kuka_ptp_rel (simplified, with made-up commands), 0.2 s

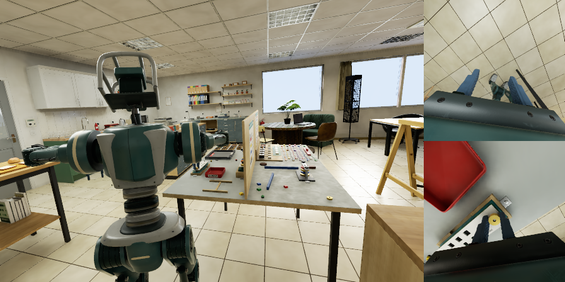R joints 81 34 -89 70 -96 84 -3, 568 -224 54, 0 0 -100, -63 78 0, 24. L joints 78 70 -81 91 -94 87 -137, 462 423 93, 1 0 -100, 37 -93 0, 64. Torso joints 414. Base. Camera -756 -222 492, 98 -10 -19, -11 -99 -7

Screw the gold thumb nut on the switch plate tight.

R: PTP_REL {A1 -0.42, A2 -0.07, A3 0.74, A4 -0.03, A5 -0.53, A6 0.41, A7 21.53}
R: GRIP(15.8)
